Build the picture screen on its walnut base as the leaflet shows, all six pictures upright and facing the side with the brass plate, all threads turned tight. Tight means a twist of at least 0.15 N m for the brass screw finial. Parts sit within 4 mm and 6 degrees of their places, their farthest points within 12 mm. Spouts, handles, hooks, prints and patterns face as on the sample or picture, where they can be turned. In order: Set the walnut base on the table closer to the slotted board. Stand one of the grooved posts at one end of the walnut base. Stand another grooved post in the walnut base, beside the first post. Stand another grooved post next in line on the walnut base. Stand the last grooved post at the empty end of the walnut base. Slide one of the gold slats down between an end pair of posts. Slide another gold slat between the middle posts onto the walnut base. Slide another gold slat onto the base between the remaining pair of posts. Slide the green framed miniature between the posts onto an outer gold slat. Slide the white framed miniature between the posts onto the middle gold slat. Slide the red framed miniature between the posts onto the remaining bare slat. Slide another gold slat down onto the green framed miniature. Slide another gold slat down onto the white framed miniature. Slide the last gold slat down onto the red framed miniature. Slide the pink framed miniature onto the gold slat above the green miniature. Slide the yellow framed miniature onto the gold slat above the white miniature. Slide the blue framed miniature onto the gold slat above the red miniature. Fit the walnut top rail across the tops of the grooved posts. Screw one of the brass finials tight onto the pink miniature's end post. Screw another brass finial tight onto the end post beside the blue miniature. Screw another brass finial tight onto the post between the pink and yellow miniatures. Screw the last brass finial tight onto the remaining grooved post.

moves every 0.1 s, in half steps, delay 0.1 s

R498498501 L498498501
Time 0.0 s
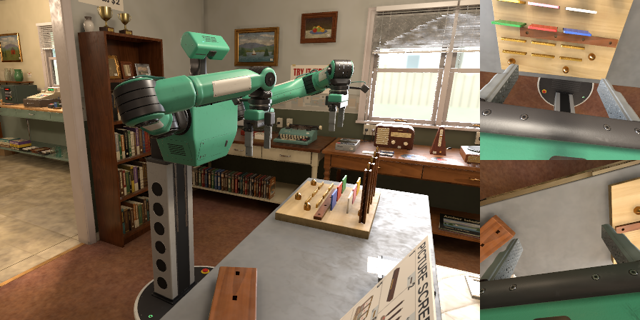C515 R515560500500600500551500586110e441517445 L592551565500600500449500414110e588511657

R498494501 L498494501
R498482501e503484500 L498482501e500484497
R497466503e503468500 L497464503e500468497
R497450503e503458500 L497450503e500458497
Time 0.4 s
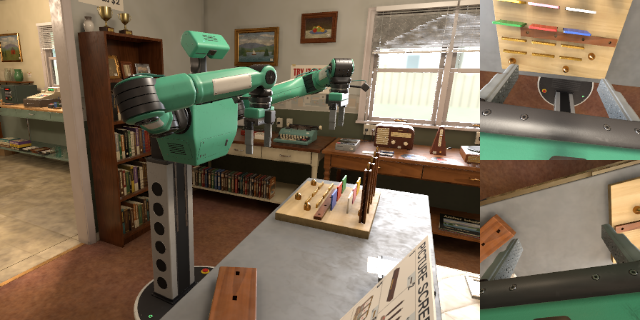C515 R515557500500600500551500586110e441516445 L592548565500600500449500414110e588510657

R497448503e504458502 L497448503e501458494
R500450503e506458501 L498450501e501458494
R500456503e506458501 L498456501e502460496
R498456501e503458500 L500458503e502460496
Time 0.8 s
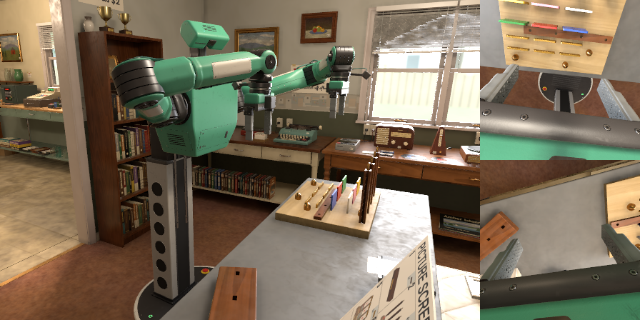C515 R515547500500600500551500586110e441507446 L591538565500600500449500414110e588500657

R498458501e503458500 L500458503e500460497
R498458501e503460500 L497458503e500460497
R498464501e504462499 L497464503e502462496
R498476501e503472497 L498476501e503472497
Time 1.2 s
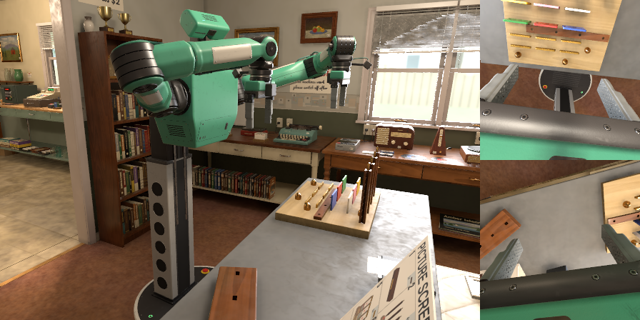C515 R515538500500600500551500586110e441498446 L591529565500600500449500414110e588491657

hold
hold
hold
hold
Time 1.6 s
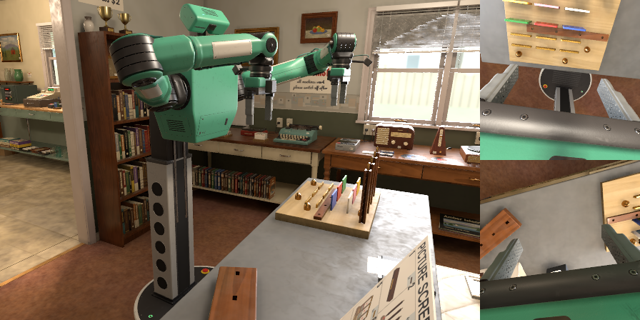C515 R515537500500600500551500586110e441494445 L592528565499600500449500414110e588487657

hold
L497498503 B500497498
B500487491
B500473482
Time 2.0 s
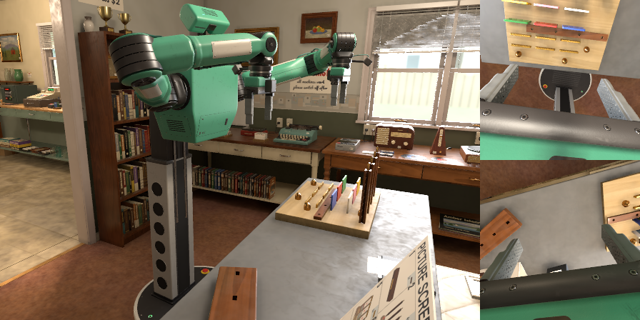C515 R513536499499600500552500585110e438494444 L591528563499600500448499415110e588487654

B499458472
B498448465
B498441460
B498440459
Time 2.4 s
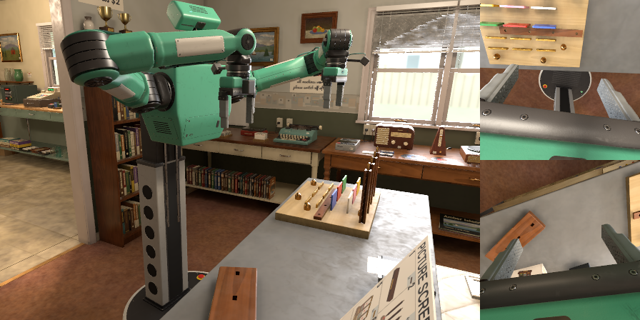C515 R490537474500600501560500580110e410494428 L574528530500600500440500420110e580487622

B498443461
B498451467
B499463474
B500477483
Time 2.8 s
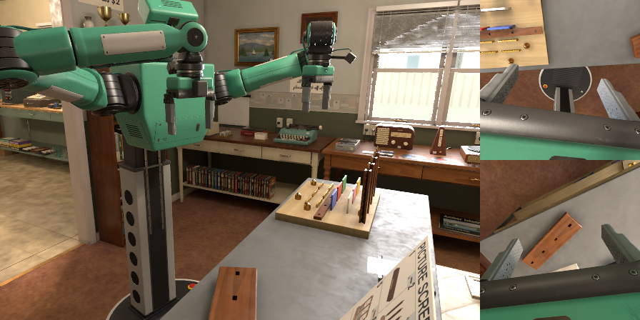C515 R467537454500600501567499574110e387494417 L555527502500600501433500426110e572487597

hold
hold
hold
hold
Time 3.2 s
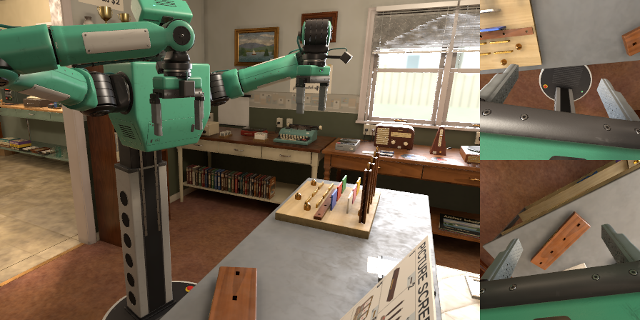C515 R464536452499600500568500573110e380494414 L553528499499600500431500427110e569488589

hold
hold
hold
R501498506
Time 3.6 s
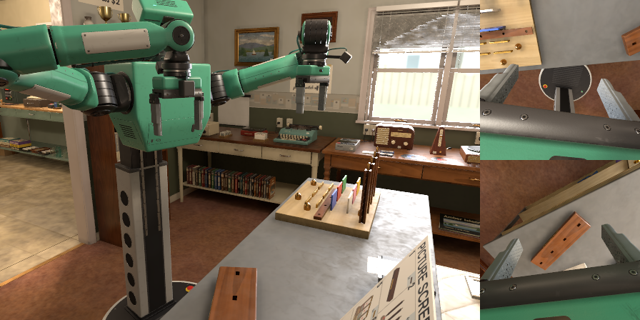C515 R463537451500600501568500573110e379494414 L552528497500600500431500427110e569487588

hold
hold
hold
E512500
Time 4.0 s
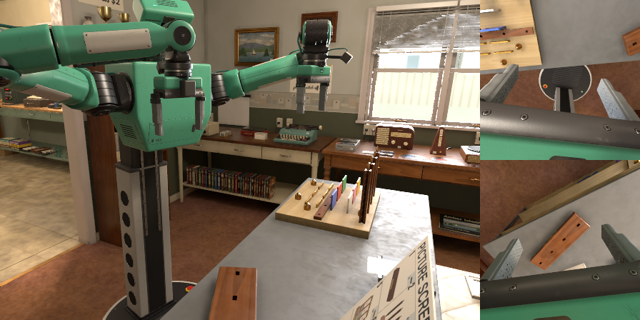C515 R463537451500600500568500573110e379494414 L552528498500600500431500427110e569487588

E539501
E573502
E600503
E610503
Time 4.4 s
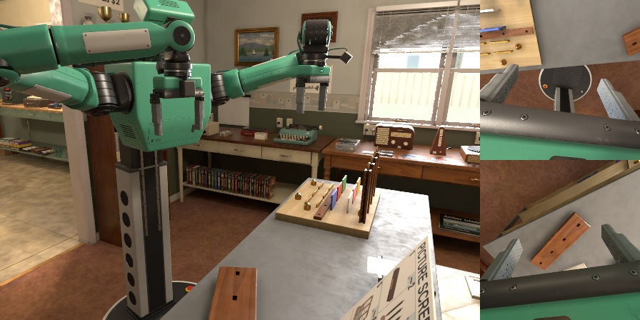C515 R463537451500600500568500573110e379494414 L552528498500600500431500427110e569487588

E600502
E570502
hold
hold
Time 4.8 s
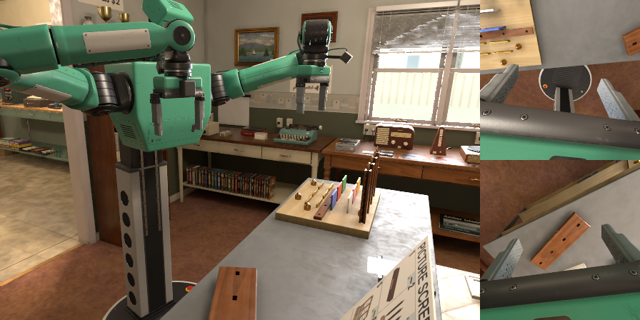C515 R463537451500600500568500573110e379494414 L552528498500600500431500427110e569487588

hold
hold
hold
hold
R506514492500506500500
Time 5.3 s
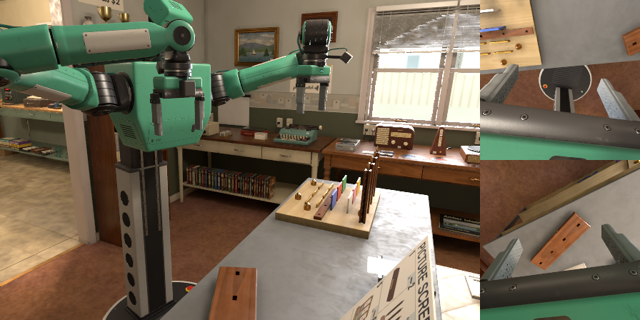C515 R463537451500600500568500573110e379494414 L552528498500600500431500427110e569487588

R514532479500512500500
R522554464500518500500
R529568453500524500500
R533578446500528500500
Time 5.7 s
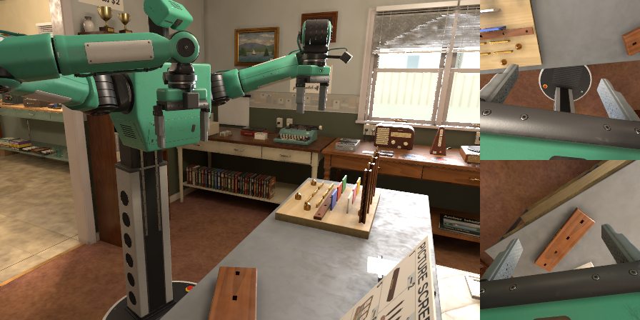C515 R467545446500600501575500566110e380497413 L552528498500600500431500427110e569487588

R537584442499530498500e519530494
R537584442497530499500
R537582442497528499500
R538584442499528498500
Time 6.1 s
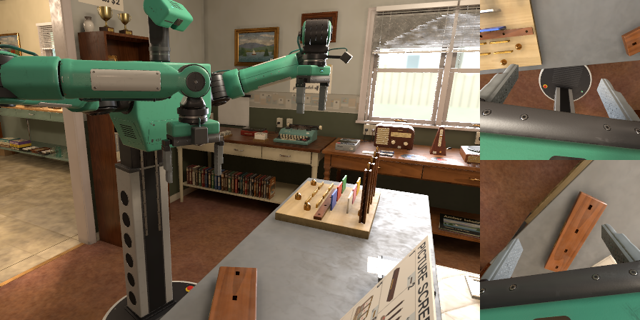C515 R475563433499600500588500548110e383504412 L552528498500600500431500427110e569487588

R538586440499530498500
R538584440497530499500
R538584442498530501500
R538584442500530500500e544534501
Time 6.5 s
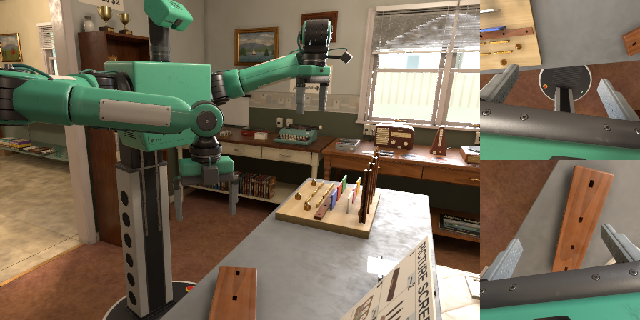C515 R483581420500600500596500528110e390512411 L552528498500600500431500427110e569487588

R538582442499530498500e549536503
R535580445497528499500e545534505
R533574450497526499500
R530562455499524498500
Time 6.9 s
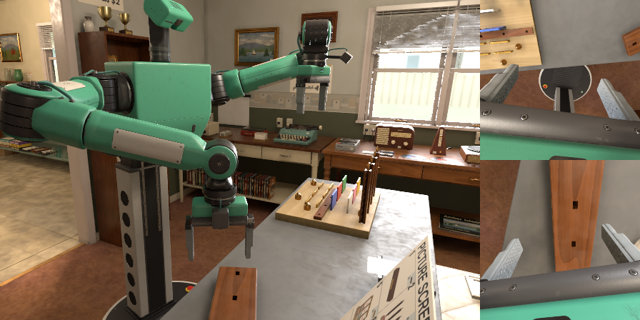C515 R491601407499600500600501505110e401521411 L552528498500600500431500427110e569488588

R525548465499520498500
R516534478497512499500
R508520487497508499500
R505508494
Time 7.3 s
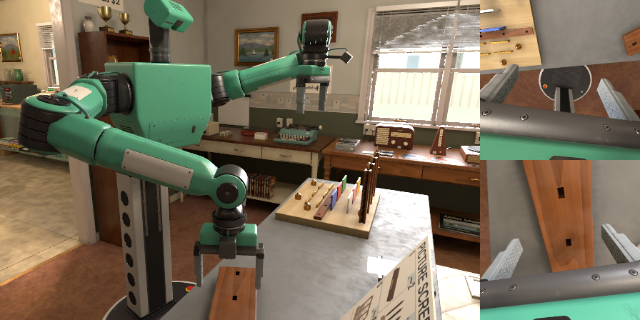C515 R495610401500600500600500494110e406526413 L552528498500600500431500427110e569488588

hold
hold
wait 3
R498496501
hold
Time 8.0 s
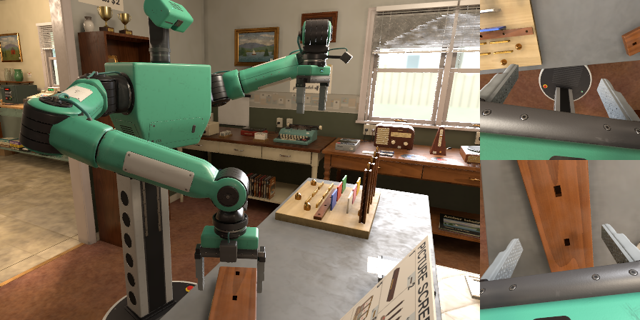C515 R495610400500600500600500494110e407526413 L552528498500600500431500427110e569488588

R499496503
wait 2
R499514503
R501534504
R504548505497500499500
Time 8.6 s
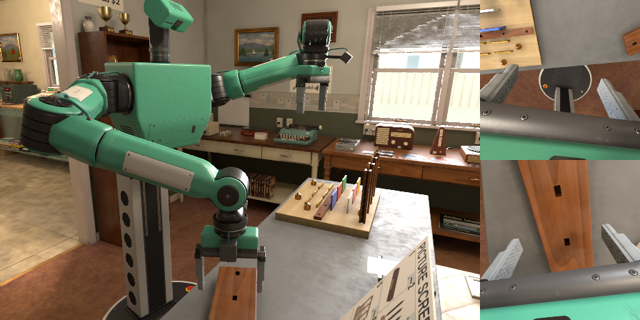C515 R495612401500600500600500494110e407528413 L552528498500600500431500427110e569488588

R506550505
R504544505
R503534503
R501528502499500498500
